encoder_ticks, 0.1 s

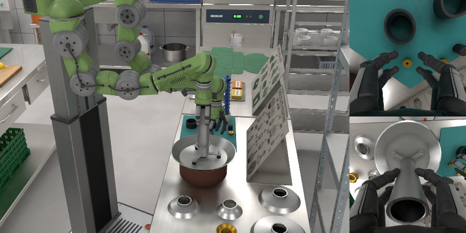R joints -29 11 59 43 120 148 38, 518 45 269, 0 0 -100, -36 93 0, 27, tips 19 -21 146, 18 22 146, -18 22 146, -18 -21 145. L joints 16 -9 36 67 37 -114 -92, 453 308 54, 0 0 -100, 39 92 0, 38, tips 18 28 147, 18 -27 147, -18 -27 147, -18 27 147. Torso joints 840. Base. Camera 1198 -1354 1149, -44 76 -48, 87 49 -3
1718,2172,2718,2536,3410,3733,2480,27,19,-21,146,18,22,146,-18,22,146,-18,-21,145,2234,1941,2456,2807,2474,753,1006,38,18,28,147,18,-27,147,-18,-27,147,-18,27,147,840,0,0,2048

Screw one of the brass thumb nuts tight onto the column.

1718,2172,2721,2534,3409,3735,2478,12,17,-2,137,20,-7,132,-16,-7,133,-15,6,133,2234,1952,2432,2794,2455,788,988,25,18,24,145,18,-21,145,-18,-21,145,-18,21,145,840,0,0,2048
